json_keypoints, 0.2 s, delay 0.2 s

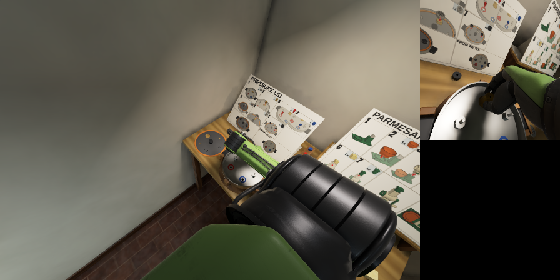R 293 -435 75, -1 -1 -100, -45 -89 1, 17, tips 15 31 124, 24 62 125, 6 63 126, -10 42 56. Base. Head -37 54. Camera 108 -45 772, 46 -35 -81, -61 -80 0
{"arm": {"points": [293.3, -433.2, 194.7, 300.9, -418.4, 74.4, 284.4, -450.9, 74.9], "thumb": [15.2, 30.8, 124.1], "index": [24.1, 62.0, 125.4], "middle": [6.2, 62.8, 125.6], "ring": [-9.9, 42.2, 56.3]}, "base": [0.0, 0.0, 0.000], "head": [-0.650, 0.950]}

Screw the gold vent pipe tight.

{"arm": {"points": [292.4, -435.4, 194.6, 298.5, -420.0, 74.4, 285.6, -453.5, 74.8], "thumb": [15.2, 30.6, 124.1], "index": [24.1, 62.9, 125.9], "middle": [6.2, 63.7, 126.1], "ring": [-9.9, 41.9, 56.5]}}
